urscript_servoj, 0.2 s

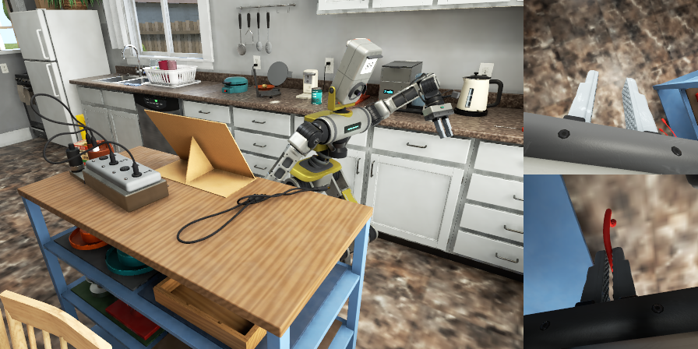R joints -19 43 -43 66 35 -26 8, 94 -383 322, 0 -1 -100, -28 96 0, 7. L joints 134 45 -104 113 -82 74 54, 460 138 1033, 54 -13 -83, -24 -97 0, 29. Torso joints 262. Base. Camera 1032 -1242 1471, -72 56 -41, 62 78 -3
servoj([-0.3349, 0.7525, -0.7469, 1.1504, 0.6112, -0.4526, 0.1343]) # right
rq_move(240) # right
servoj([2.3466, 0.7838, -1.8205, 1.9700, -1.4303, 1.2938, 0.9428]) # left
rq_move(188) # left
set_torso([0.262])
set_base([0.000, 0.000, 0.0000])

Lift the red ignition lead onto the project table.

servoj([-0.3360, 0.7531, -0.7461, 1.1517, 0.6102, -0.4518, 0.1351]) # right
rq_move(255) # right
